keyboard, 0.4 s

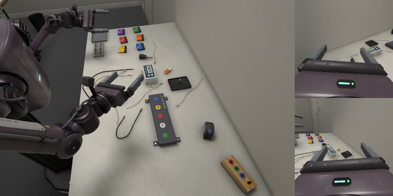R -85 404 417, 49 7 87, 84 -30 -45, 110. L -240 439 897, 100 7 5, 2 40 -92, 110. Base. Camera 709, -2 78 62, 100 3 0

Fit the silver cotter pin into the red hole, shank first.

R> d1 f1 w3 L> d1 f1 w2
